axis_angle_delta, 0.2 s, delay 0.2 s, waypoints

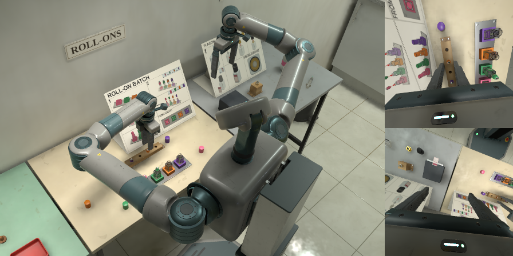R 454 -484 1117, 0 -1 -100, 0 100 -1, 128. L 542 -78 869, -1 0 -100, -99 17 1, 32. Base. Camera -239 694 2137, 40 -56 -72, -78 -63 6

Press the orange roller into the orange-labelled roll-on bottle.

right position: 0.0 0.0 0.0; rotation: 0.93 0.32 -0.18 0.5
left position: 0.0 0.0 -1.1; rotation: -0.74 -0.67 0.06 0.6; gripper: 3.3
base: 0.0 0.0 0.0
